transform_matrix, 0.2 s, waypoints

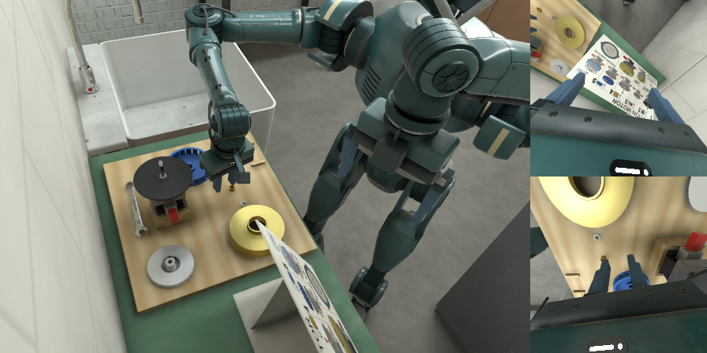R 438 -215 110, -1 -12 -99, 98 -19 1, 31. L 470 134 413, 0 0 -100, 0 100 0, 110. Base. Camera 866 233 839, -52 -40 -75, -66 74 6
right matrix: 0.192 0.981 -0.014 0.438 0.974 -0.192 -0.122 -0.215 -0.122 0.010 -0.992 0.110; gripper: 0.031
left matrix: -1.000 -0.002 0.000 0.470 -0.002 1.000 -0.002 0.134 0.000 -0.002 -1.000 0.413; gripper: 0.110
base: 0.000 0.000 0.000

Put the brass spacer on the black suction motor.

right matrix: 0.114 0.993 -0.008 0.403 0.992 -0.114 -0.048 -0.235 -0.049 -0.002 -0.999 0.086
left matrix: -1.000 -0.002 0.001 0.471 -0.002 1.000 -0.001 0.134 -0.001 -0.001 -1.000 0.413
